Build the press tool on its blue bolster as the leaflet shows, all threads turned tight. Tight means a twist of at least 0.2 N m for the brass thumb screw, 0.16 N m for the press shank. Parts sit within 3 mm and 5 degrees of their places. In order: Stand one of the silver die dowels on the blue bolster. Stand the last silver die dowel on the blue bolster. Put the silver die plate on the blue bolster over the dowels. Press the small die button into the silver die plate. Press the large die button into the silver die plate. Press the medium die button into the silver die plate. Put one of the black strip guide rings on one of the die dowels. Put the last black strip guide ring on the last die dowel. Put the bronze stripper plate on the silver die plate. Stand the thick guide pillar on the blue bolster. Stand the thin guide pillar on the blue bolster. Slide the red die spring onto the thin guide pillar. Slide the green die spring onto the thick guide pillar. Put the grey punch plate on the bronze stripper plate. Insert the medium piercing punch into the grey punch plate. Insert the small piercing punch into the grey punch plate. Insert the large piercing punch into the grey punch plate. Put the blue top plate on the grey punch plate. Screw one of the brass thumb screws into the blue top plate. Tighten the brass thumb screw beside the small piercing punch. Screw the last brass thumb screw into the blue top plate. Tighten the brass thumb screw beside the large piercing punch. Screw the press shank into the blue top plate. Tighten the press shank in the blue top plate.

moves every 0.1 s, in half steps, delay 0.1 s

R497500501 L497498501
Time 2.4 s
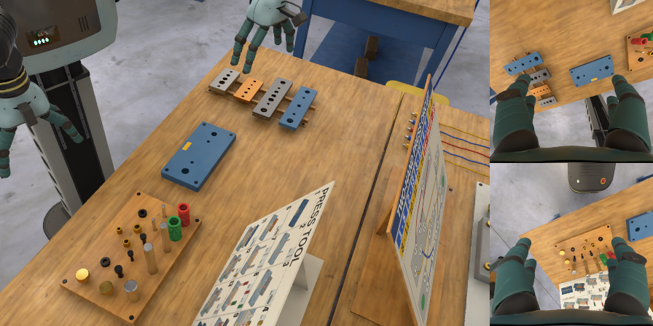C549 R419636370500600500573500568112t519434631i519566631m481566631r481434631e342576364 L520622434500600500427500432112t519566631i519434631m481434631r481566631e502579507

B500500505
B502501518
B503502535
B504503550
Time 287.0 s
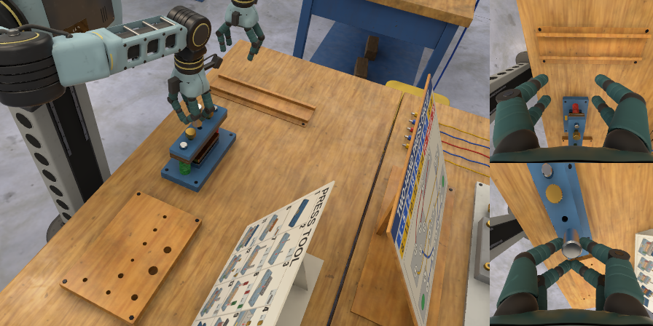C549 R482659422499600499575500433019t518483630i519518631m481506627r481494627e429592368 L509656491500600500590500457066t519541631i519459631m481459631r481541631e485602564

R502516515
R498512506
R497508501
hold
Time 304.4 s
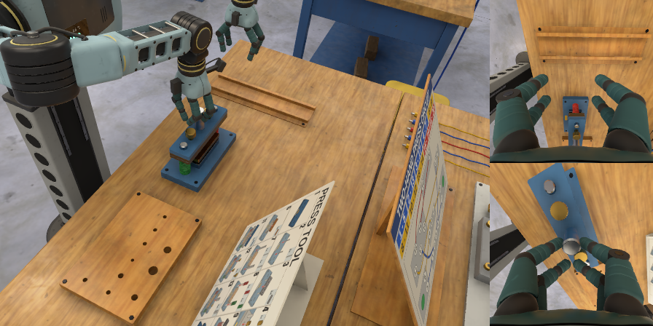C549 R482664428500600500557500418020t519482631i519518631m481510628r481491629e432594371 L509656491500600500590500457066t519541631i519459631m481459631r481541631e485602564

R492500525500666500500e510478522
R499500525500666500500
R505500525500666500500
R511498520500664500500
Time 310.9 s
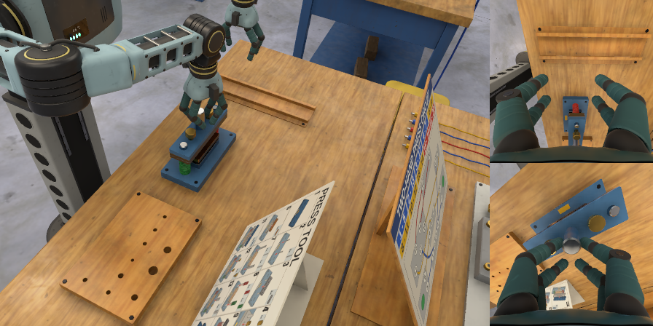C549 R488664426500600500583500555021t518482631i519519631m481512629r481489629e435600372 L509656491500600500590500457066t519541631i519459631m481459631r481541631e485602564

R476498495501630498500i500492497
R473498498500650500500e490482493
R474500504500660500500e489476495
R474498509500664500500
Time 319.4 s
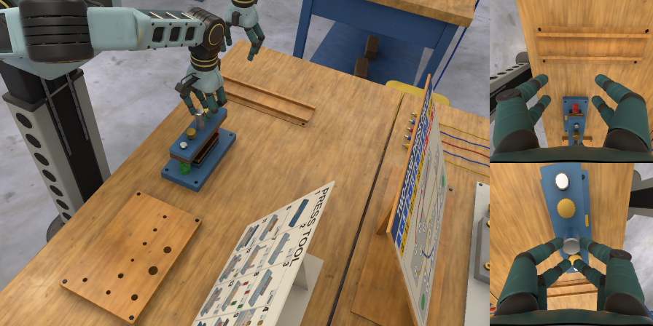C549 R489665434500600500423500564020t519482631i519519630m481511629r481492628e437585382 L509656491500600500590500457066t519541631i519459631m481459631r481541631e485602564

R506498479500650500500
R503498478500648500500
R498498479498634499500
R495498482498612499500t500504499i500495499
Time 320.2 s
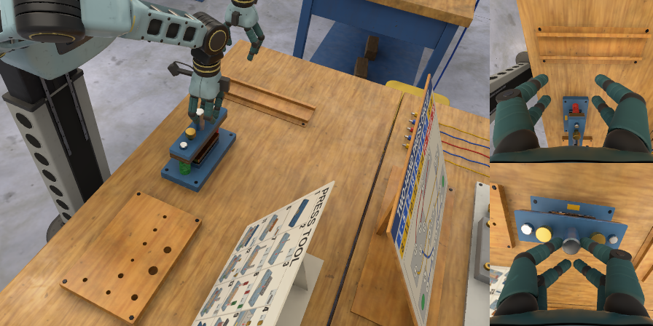C549 R490665429500600500532500595023t519481631i519520631m481511629r481492628e435578386 L509656491500600500590500457066t519541631i519459631m481459631r481541631e485601564

R497500501500482500500t500494500i500507500m500510502r500488502
R498498506500458500500t500497500i500503500m500510502r500488502
R499498510500430500500r500490502
R498498514501410498500m500505501r500494501
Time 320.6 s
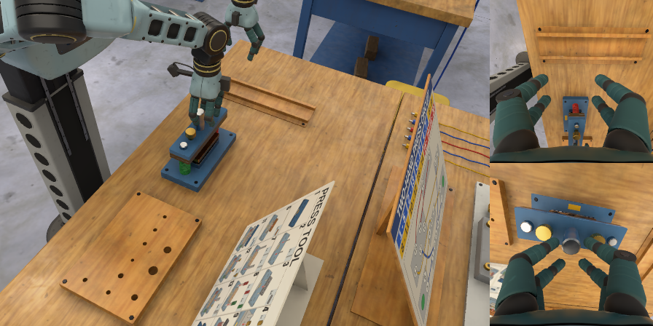C549 R490665429500600500521500598034t519475631i519525631m481520630r481481630e435578386 L509656491500600500590500457066t519541631i519459631m481459631r481541631e485601564

R498500514501408498500r500496501
R496500511501418498500
R496500507500444500500
Rm500501500
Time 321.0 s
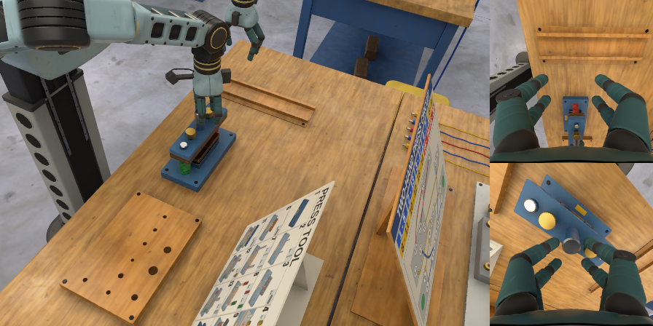C549 R490665431500600500475500597033t519476631i519525631m481524631r481476631e436581385 L509656491500600500590500457066t519541631i519459631m481459631r481541631e485601564

hold
hold
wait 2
Rt500506500i500495500m500494500r500506500
R496498499500498500500t500503499i500497499m500497499r500504499
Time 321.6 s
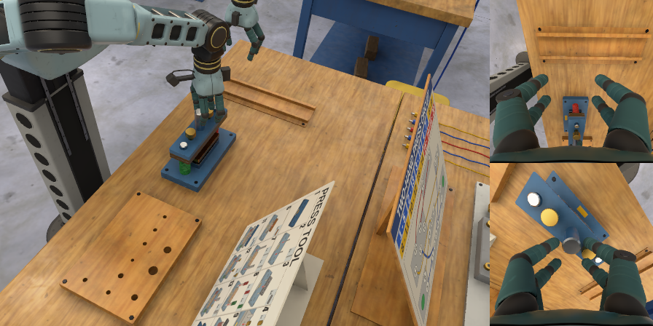C549 R490665432500600500467500594033t519476631i519525631m481524631r481476631e436582384 L509656491500600500590500457066t519541631i519459631m481459631r481541631e485601564

Rt500511497i500484496m500484495r500517495
R496498501500500500500t500505500i500496500m500496500r500505500
Rt500500501i500503501m500498501r500503501
Rt500497501m500500502r500500502
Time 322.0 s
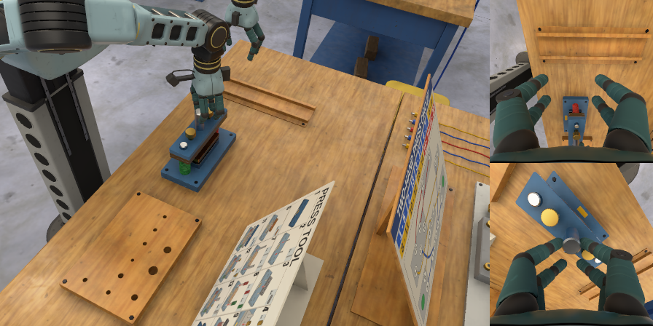C549 R490665432500600500466500594021t519482630i519519630m481514629r481487629e436582384 L509656491500600500590500457066t519541631i519459631m481459631r481541631e485601564

Rt500503499i500496499m500499500r500502499
R498500499500502500500t500514495i500480493m500483493r500517492
R499500497500508500500t500523490i500467484m500471484r500529483
R497500497500518500500t500526487i500464480m500469480r500531480
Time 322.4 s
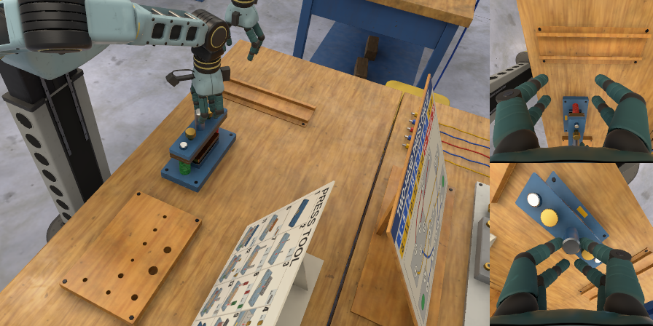C549 R490665432500600500467500594020t519482631i519518630m481512629r481490629e436582384 L509656491500600500590500457066t519541631i519459631m481459631r481541631e485601564

R497498495501530498500t500524488m500476484r500524484
R498498493501540498500t500525488i500464479m500475483r500524484
R499498491500546500500
R499498491500548500500
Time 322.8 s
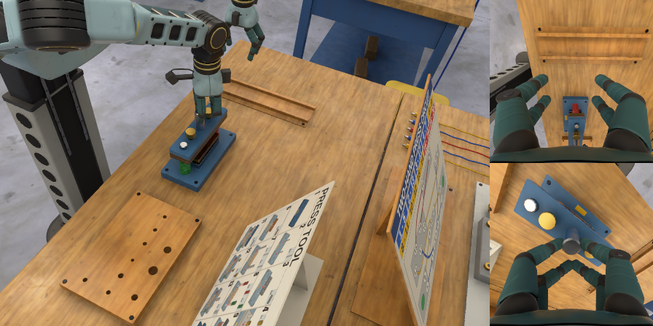C549 R490665431500600500482500598018t518483630i519517630m481506627r481496626e436581385 L509656491500600500590500457066t519541631i519459631m481459631r481541631e485601564

R499498491500548500500
R497498491500550500500
R496498492500550500500
R496498492500550500500
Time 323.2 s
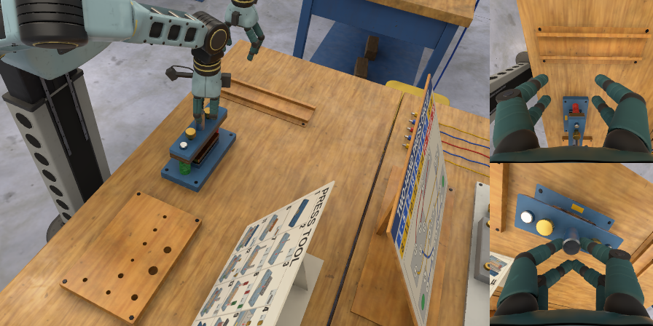C549 R490665430500600500507500600018t518483630i519517630m481506627r481496626e436580385 L509656491500600500590500457066t519541631i519459631m481459631r481541631e485601564

R496498492500544500500
R495498494500538500500
hold
R497498497
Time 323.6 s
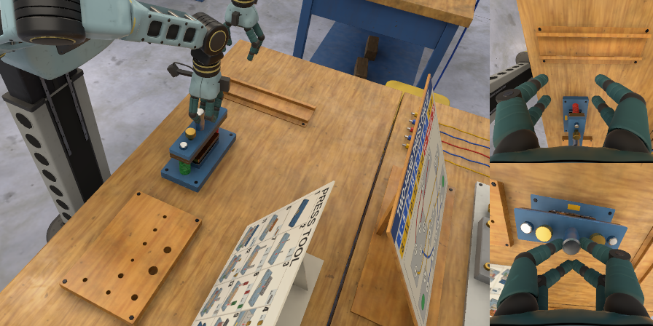C549 R490665429500600500529500596018t517483630i519517630m481506627r481496626e435579385 L509656491500600500590500457066t519541631i519459631m481459631r481541631e485601564

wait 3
Rt501513495i499480492m500487493r500513493
Rt500499500i500499500m500499500r500499500
Rt500498500i500502500m500502500r500498500
Rt500496500i500504500m500504500r500496500
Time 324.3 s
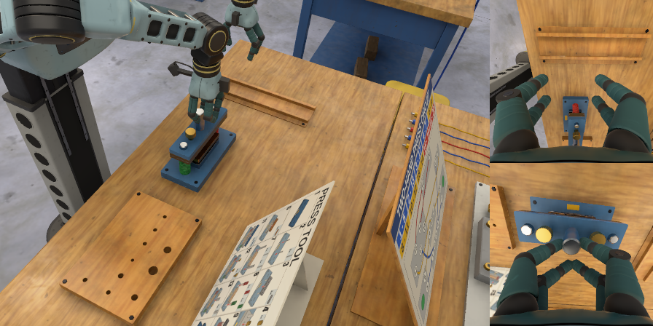C549 R490665429500600500532500595019t517483630i519518631m481507627r481495627e435578385 L509656491500600500590500457066t519541631i519459631m481459631r481541631e485601564

Rt501492500i500508500m500512501r500487502
R498498499t501491500i500509500m500514502r500485503
R496486499t501496501i500504500m500513503r500485503
R496470499m500509502r500490502
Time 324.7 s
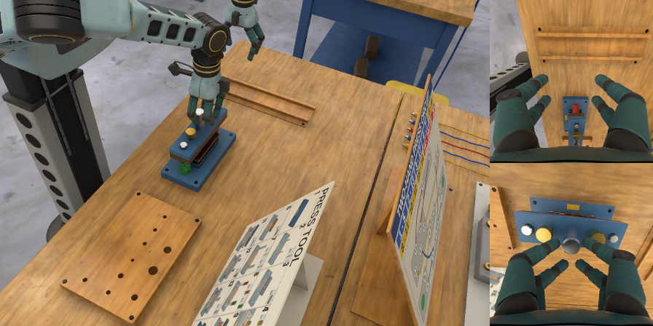C549 R490665428500600500533500594031t517476630i519524631m481514628r481488628e435578385 L509656491500600500590500457066t519541631i519459631m481459631r481541631e485601564

R489446495r500494501
R477430487m500503501
R452434466r500498501
R427446446
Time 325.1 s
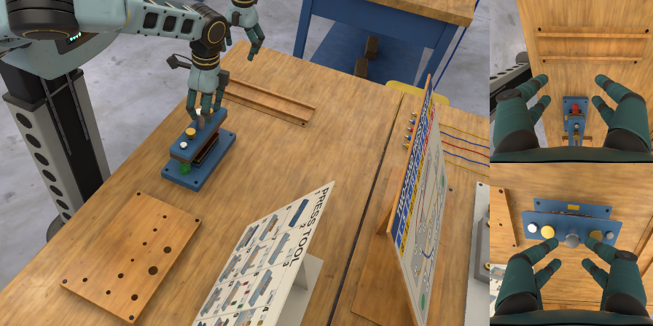C549 R489658428500600500533500594036t518474631i519526631m481525631r481476630e432575384 L509656491500600500590500457066t519541631i519459631m481459631r481541631e485601564

R403464428m500501500e409462434
R387476417e397470428
R384484416
R390488422
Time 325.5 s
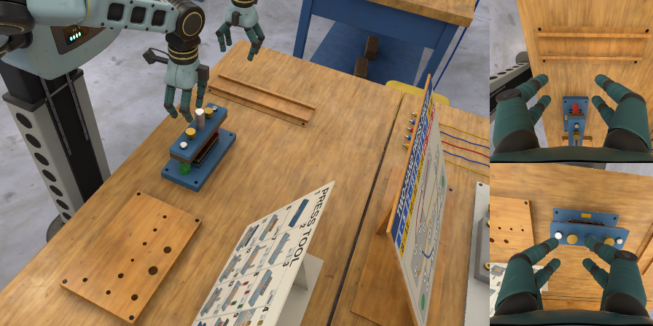C549 R477651418501600500533500594036t518474631i519526631m481526631r481474631e419569375 L509656491500600500590500457066t519541631i519459631m481459631r481541631e485602564

R410492439
R434496457
R461498476
R479498487
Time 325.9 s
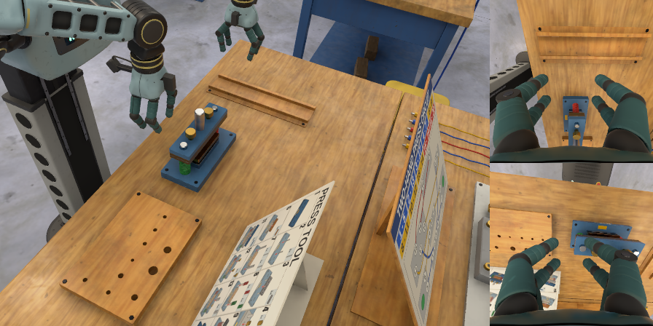C549 R463650408501600501533499594036t518474631i519526631m481526631r481474631e404568365 L509656491500600500590500457066t519541631i519459631m481459631r481541631e485602564

hold
hold
hold
hold
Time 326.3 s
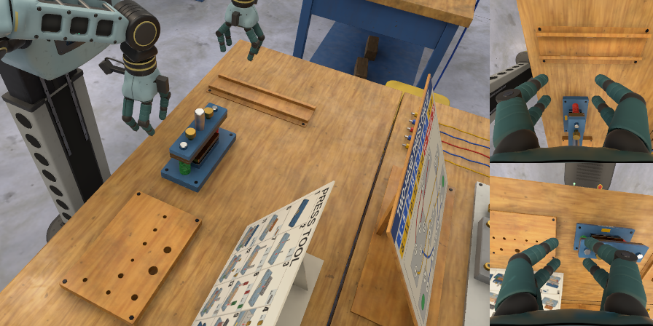C549 R461650406500600500533500594036t518474631i519526631m481526631r481474631e402569364 L509656491500600500590500457066t519541631i519459631m481459631r481541631e485602564

R498500499
hold
hold
hold
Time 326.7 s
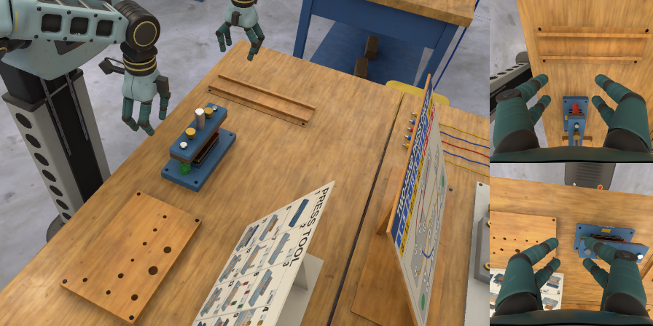C549 R460650406500600500533500594036t518474631i519526631m481526631r481474631e402569364 L509656491500600500590500457066t519541631i519459631m481459631r481541631e485602564

hold
hold
hold
hold
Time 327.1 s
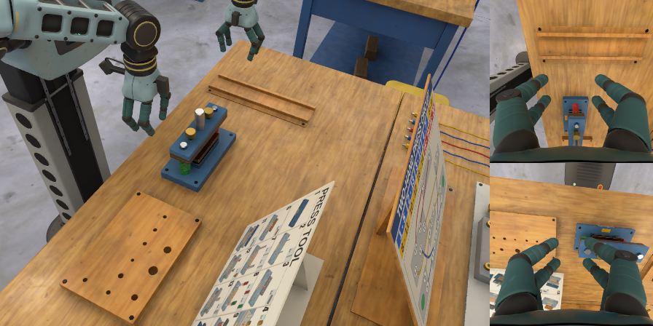C549 R461650406500600500533500594036t518474631i519526631m481526631r481474631e402569364 L509656491500600500590500457066t519541631i519459631m481459631r481541631e485602564

done
